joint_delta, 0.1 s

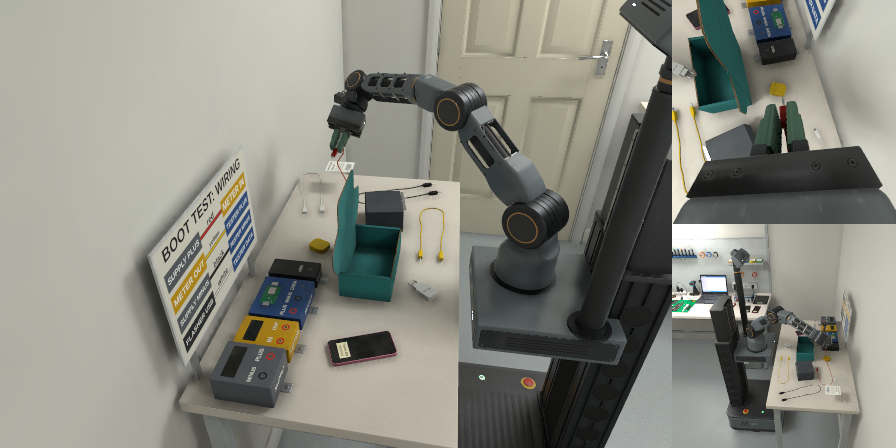R joints 37 42 59 47 96 54, 566 -212 1086, 26 72 -65, 96 -15 22, 11. Torso joints 463. Base. Camera 306 1020 1682, 18 -81 -56, -98 -19 -4

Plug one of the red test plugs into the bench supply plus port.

R495442490480507496489 B500500500
